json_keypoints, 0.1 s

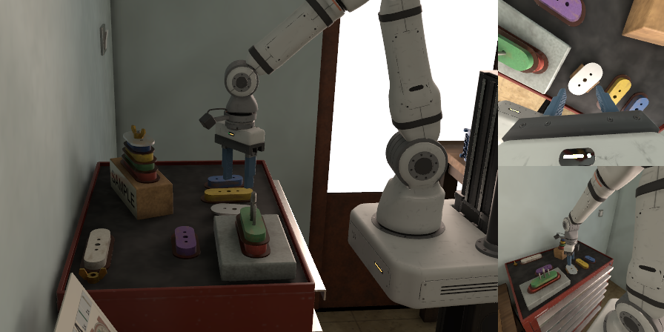R 449 -58 1056, 1 1 -100, 55 -84 0, 58. Base. Camera 691 1250 1568, -19 -92 -34, -98 19 3
{"arm": {"points": [447.6, -59.1, 1175.5, 427.4, -26.0, 1055.5, 469.8, -90.9, 1055.5]}, "base": [0.0, 0.0, 0.000]}

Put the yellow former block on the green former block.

{"arm": {"points": [447.7, -110.2, 1161.3, 437.0, -73.8, 1041.1, 459.8, -147.9, 1041.6]}, "base": [0.1, 0.0, 0.000]}
